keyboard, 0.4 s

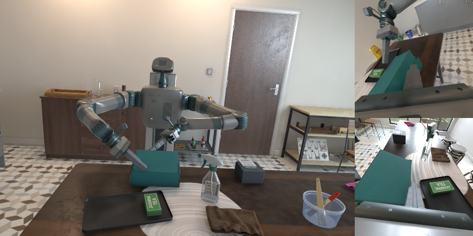R -122 511 1015, 76 64 -3, -5 0 -100, 0. L -109 511 1209, -66 48 -58, -50 29 82, 0. Base. Camera 617, 2 25 97, 100 -7 0

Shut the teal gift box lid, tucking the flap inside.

R> a1 r23 w59 i1 e14 j3 L> d74 r3 w12 i12 q9 j6 z15
